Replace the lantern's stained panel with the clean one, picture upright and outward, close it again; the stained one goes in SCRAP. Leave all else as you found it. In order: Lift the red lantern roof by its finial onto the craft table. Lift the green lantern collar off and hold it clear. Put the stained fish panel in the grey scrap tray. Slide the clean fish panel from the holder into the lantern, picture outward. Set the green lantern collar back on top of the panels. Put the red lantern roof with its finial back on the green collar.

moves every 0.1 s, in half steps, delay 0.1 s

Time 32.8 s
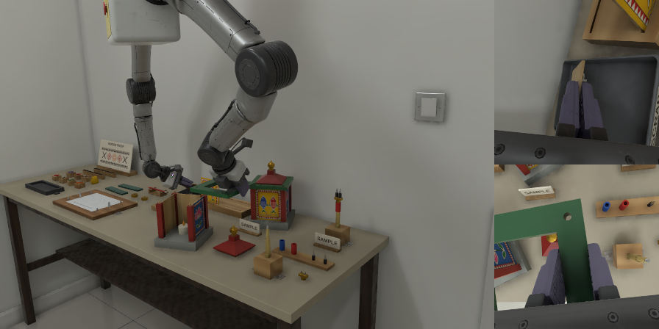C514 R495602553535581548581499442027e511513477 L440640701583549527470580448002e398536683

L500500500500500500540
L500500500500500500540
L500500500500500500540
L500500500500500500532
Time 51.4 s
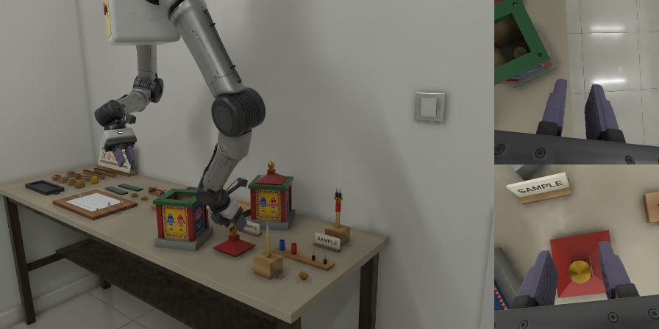C514 R490640575539580545575500434048e496539507 L405587587535581453420500440024e405535687

R500536500
R499522499
hold
hold
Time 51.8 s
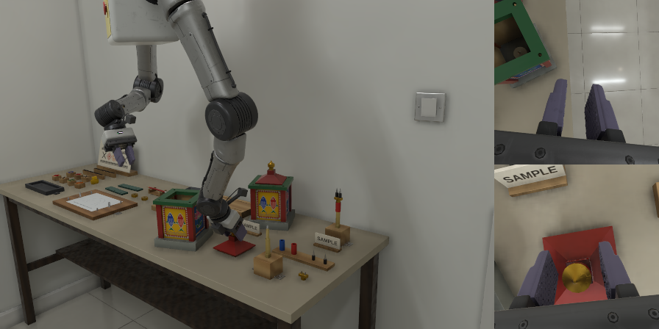C514 R490646575539580545575500434048e491542513 L405587587535581453420500440024e405535687

R501500499500500500460
R501500499500500500460
R500500500500500500460
R500500500500500500460
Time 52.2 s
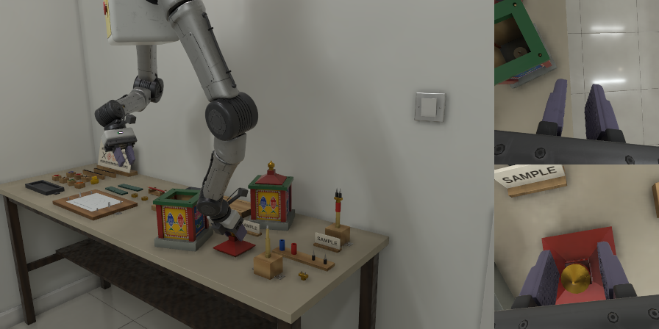C514 R491646575539580545575500434041e491542513 L405587587536581453420500440024e405535687

R500500500500500500463
R500500500
hold
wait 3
R500488500
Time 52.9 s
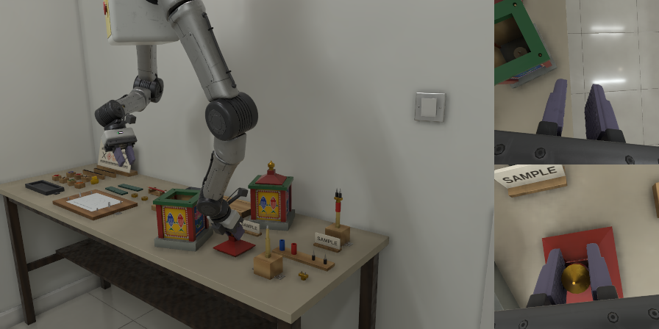C514 R491646575539580545575500434025e491542513 L405587587536581453420500440024e405535687

R500472500
R500452500500496500500
R499432501500492500500
R493412504500486500500
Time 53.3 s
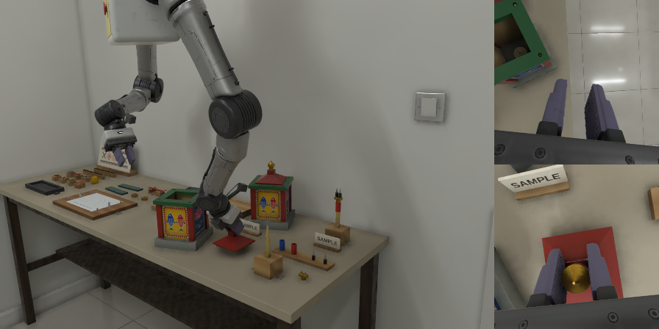C514 R490641575539580546576500435025e495539509 L405587587536581453420500440024e405535687

R486400508500482500500e556456467
R478396512500480500500e553456475
R471396516500480500500e545462480
R458402523503482500500e533474491
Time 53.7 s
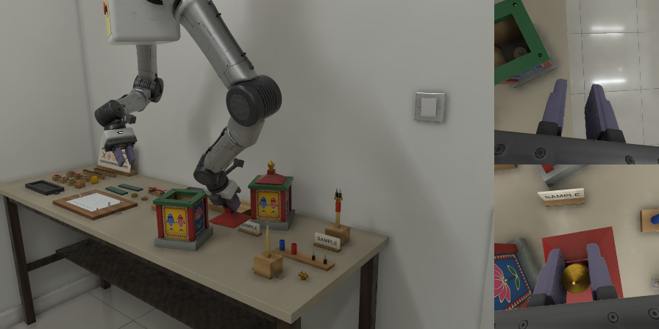C514 R488620577533580549583500445025e506530501 L405587587536581453420500440024e405535687

R445410529503482500500
R431424537500482500500
R419438542500484500500
R411460548500486500500
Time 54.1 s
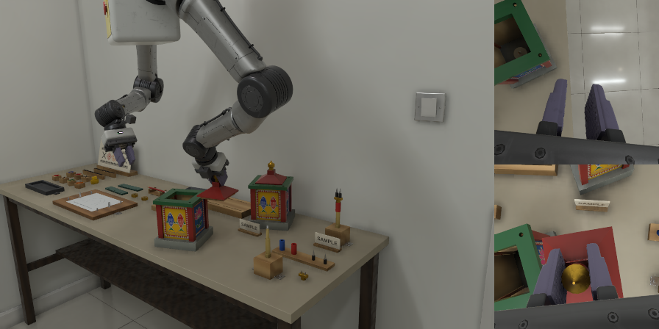C514 R476601582526580554590500456025e511527502 L405587587536581453420500440024e405535687

R405480548500486500500
R408500548501488501500
R416514542501492501500
R437522532500494500500
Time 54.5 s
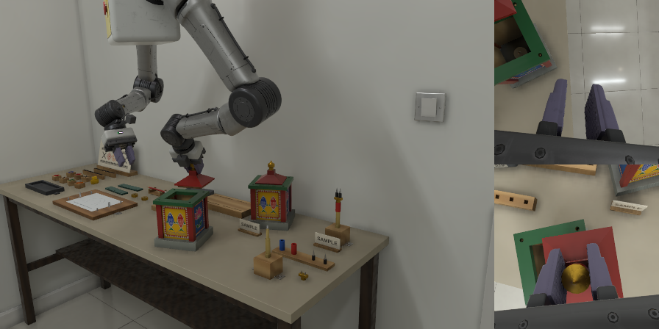C514 R457596593520580556594500466025e505535514 L405587587535581453420500440024e405535687

R457522521
R480522511
R494518503
R501510499
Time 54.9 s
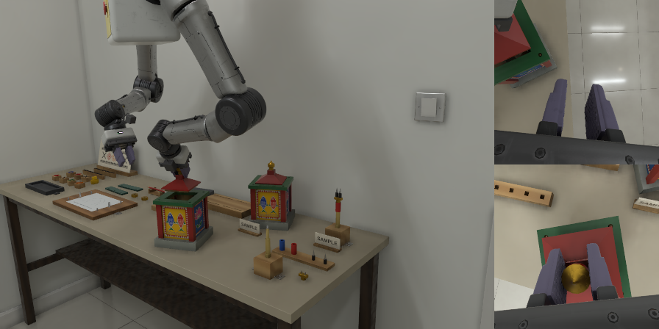C514 R446600598519580557595500468025e497540520 L405587587535581453420500440024e405535687

hold
hold
hold
R500506500
R500514500
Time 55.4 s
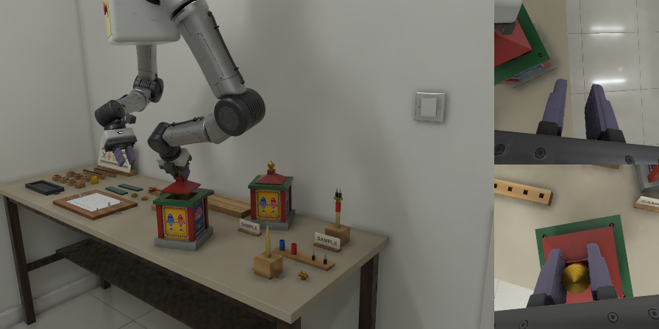C514 R447602598519580557595500468025e497540520 L405587587536581453420500440024e405535687

R497516500
R499516499
R500516500
R500514500
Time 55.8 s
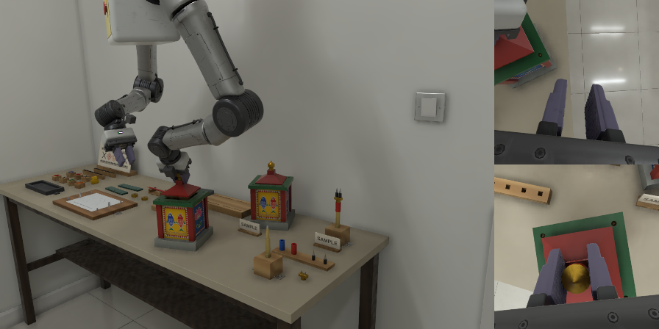C514 R446605598519580557595500468025e495541521 L405587587536581453420500440024e405535687

R500512500
R500510500
hold
hold
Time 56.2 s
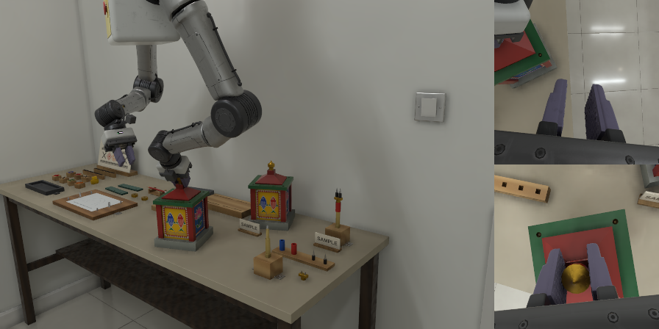C514 R446608598519580557595500468025e494541521 L405587587536581453420500440024e405535687

hold
hold
R501502499500500500525
hold
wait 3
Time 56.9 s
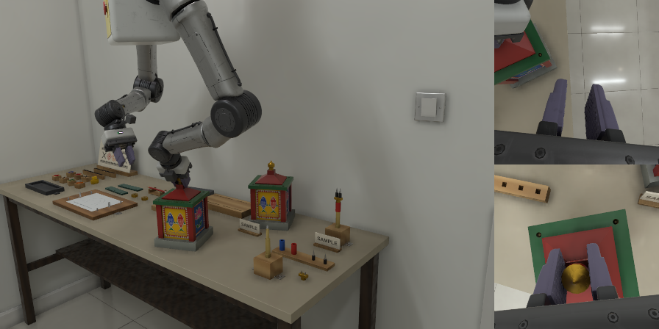C514 R446608598519580557595500468030e494541521 L405587587536581453420500440024e405535687

hold
hold
hold
R500482500e510496505
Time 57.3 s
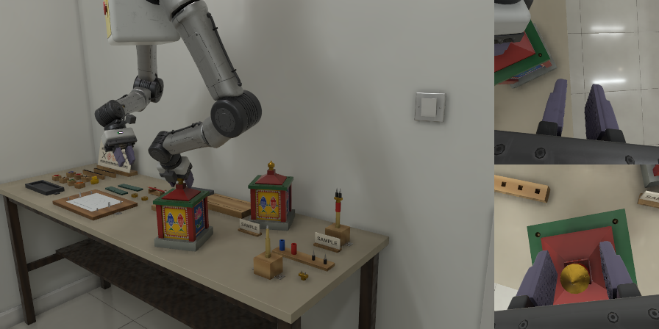C514 R447609598519580557595500468050e494541521 L405587587536581453420500440024e405535687

R500452500
R497426491
R491414476
R483416453
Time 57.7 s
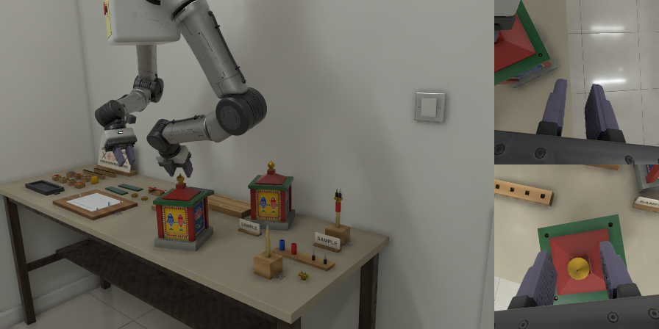C514 R446597596519580557595500468050e497540520 L405587587536581453420500440024e405535687

R478430430e492492433
R474448423e477496417
R478462436e474496426
R486476461e479498448
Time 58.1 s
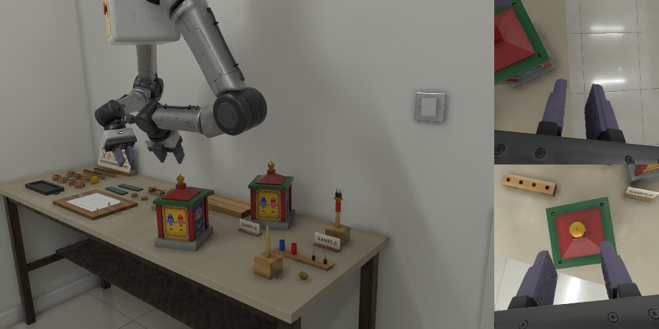C514 R441583582519580557595500468050e497538507 L405587587535581453420500440024e405535687

R493490484
hold
hold
hold
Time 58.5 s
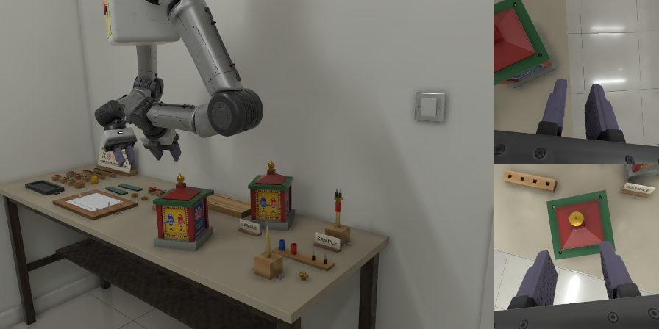C514 R440581579519580557595500468050e494538501 L405587587536581453420500440024e405535687

hold
hold
hold
hold
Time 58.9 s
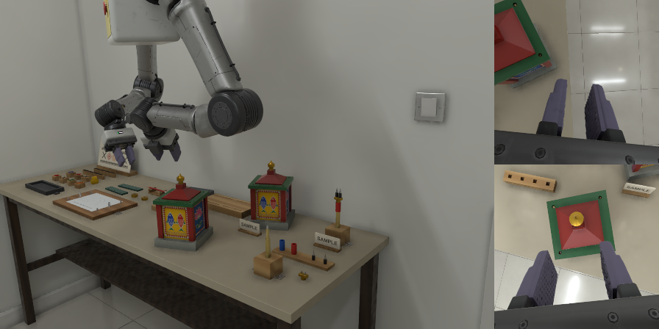C514 R440581579519580557595500468050e494538501 L405587587536581453420500440024e405535687

hold
hold
hold
hold
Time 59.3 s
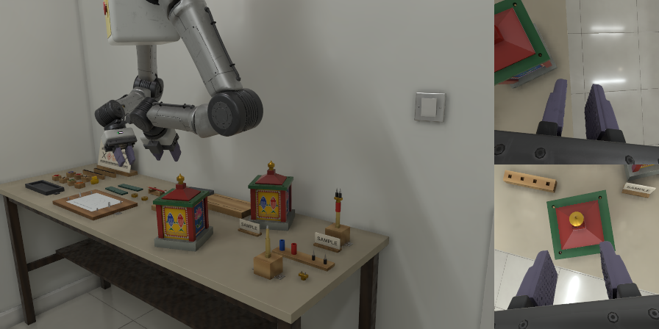C514 R440581579519580557595500468050e494538501 L405587587536581453420500440024e405535687

done
